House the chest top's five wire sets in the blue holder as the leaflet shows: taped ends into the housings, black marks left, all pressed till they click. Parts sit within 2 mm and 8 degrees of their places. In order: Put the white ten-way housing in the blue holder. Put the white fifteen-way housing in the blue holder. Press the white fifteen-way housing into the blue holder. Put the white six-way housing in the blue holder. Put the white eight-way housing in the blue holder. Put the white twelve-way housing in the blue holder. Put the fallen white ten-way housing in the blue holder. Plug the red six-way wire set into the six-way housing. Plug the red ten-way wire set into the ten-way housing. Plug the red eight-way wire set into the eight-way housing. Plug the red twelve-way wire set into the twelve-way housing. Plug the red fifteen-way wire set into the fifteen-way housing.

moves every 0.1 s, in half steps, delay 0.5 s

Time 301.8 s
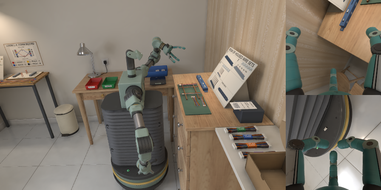C526 R480801527503582557495557418022t500481633i515510633m484510632e485688468 L566620662575549456439525425142t500582647i571459647m429459647e519639738

R493512521494500501500
R491516525494500501500e505524511
R489526538488500501500e546538527
R484538548484500500500e576556545
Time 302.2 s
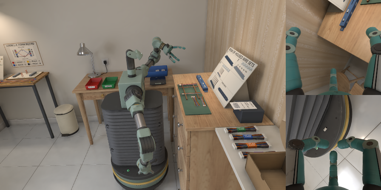C526 R480802528503583556495556417022t500481633i515510633m484510632e487689469 L566620662575549456439525425142t500582647i571459647m429459647e519639738

R481548557478500501500e586570562
R478556563472500501500e574582573
R474562570470500502500e548590579
R471564576470498504500e527596583
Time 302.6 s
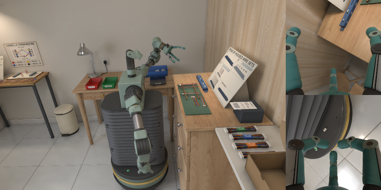C526 R479805531503584554495554416022t500481633i515510633m484510632e482692469 L566620662575549456439525425142t500582647i571459647m429459647e519639738

R469562574472498503500e506592580
R474554570474500503500e493582575
R480542553480500502500e489562558
R488524532
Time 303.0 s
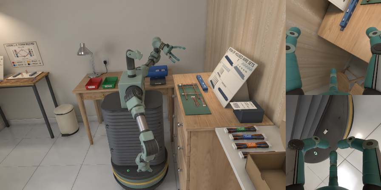C526 R477811540503589546495546411021t500481633i515510633m484510632e493702477 L566620662575549456439525425142t500582647i571459647m429459647e519639738

R494510515494500501500
hold
hold
hold
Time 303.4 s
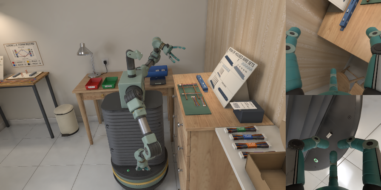C526 R473822551502595531495532405021t500481633i516510633m484510632e496716490 L566620662575549456439525425142t500582647i571459647m429459647e519639738

hold
hold
hold
hold
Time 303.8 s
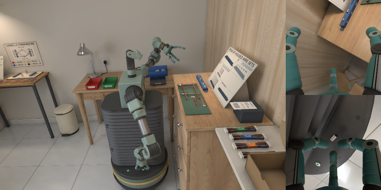C526 R471825555501597526495526404021t500481633i516510633m484510632e494721494 L566620662575549456439525425142t500582647i571459647m429459647e519639738

Rt500505503
hold
hold
Rt500502502
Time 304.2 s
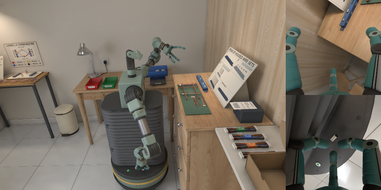C526 R471825555501597526495526404021t500481633i516510633m484510632e494721494 L566620662575549456439525425142t500582647i571459647m429459647e519639738

hold
Rt500500501
Rt500499501
hold
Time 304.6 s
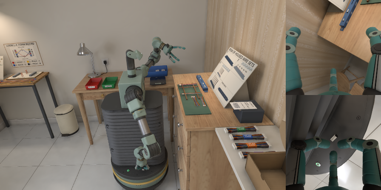C526 R471825555501597526495526404019t500485636i516510633m484510632e494721494 L566620662575549456439525425142t500582647i571459647m429459647e519639738

hold
hold
hold
hold
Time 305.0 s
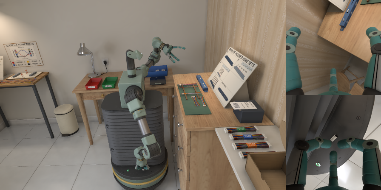C526 R471825555501597526495526404018t500487637i516510633m484510632e494721494 L566620662575549456439525425142t500582647i571459647m429459647e519639738

hold
hold
R500502500500504500500
R500504498500508500500e481502496
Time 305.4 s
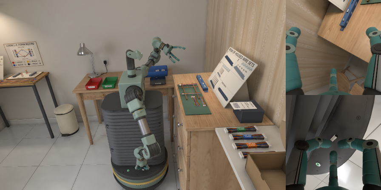C526 R471825555501597526495526404019t500486638i516510633m484510632e494721494 L566620662575549456439525425142t500582647i571459647m429459647e519639738

R500506498500510500500e473502493
R498508496500510500500e467502492
R498508498500510498500e473504495
R498508498500512500500
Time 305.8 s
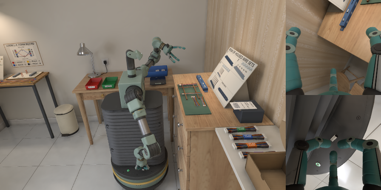C526 R471825555501597526495526404019t500486638i516510633m484510632e494721494 L566620662575549456439525425142t500582647i571459647m429459647e519639738

R498506498500512500500
R498506498500512500500
R498506496500510500500
R498506498500510498500
